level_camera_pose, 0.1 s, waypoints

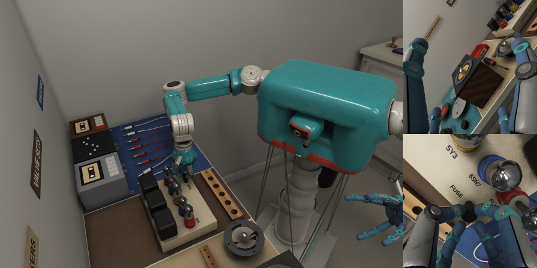R -92 687 700, -4 100 -1, -51 -1 86, 21, tips 0 -18 123, 17 0 123, 0 17 123, -17 0 124. L 388 586 414, -99 7 -12, -11 11 99, 126, tips 0 73 123, 73 0 123, 0 -73 123, -73 0 123. Base. Camera 783, -3 59 81, 100 5 0
R477672425496600499449499586021t500500500i500500500m500500500r500500500 L597647354401507488489511599126t500500500i500500500m500500500r500500500 B500500500

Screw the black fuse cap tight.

R477661425497600499431499573030t500496500i505500500m500505500r494500500
